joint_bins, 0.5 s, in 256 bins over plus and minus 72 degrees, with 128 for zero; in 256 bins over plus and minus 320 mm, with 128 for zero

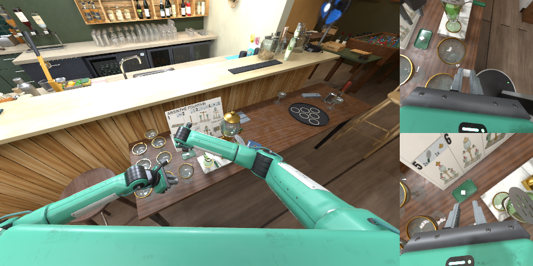R joints 52 3 -76 78 -148 86 71, 610 83 147, 33 -2 -94, -3 -100 1, 29. L joints 13 52 -51 129 -137 53 -3, 400 131 165, 28 -55 -79, -88 -47 1, 16. Torso joints 808. Base. Camera 134 3 817, 67 1 -74, 1 -100 0

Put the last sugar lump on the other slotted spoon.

132 123 107 112 127 108 144 67 128 128 128 128 128 128 128 33 128 128 128 128
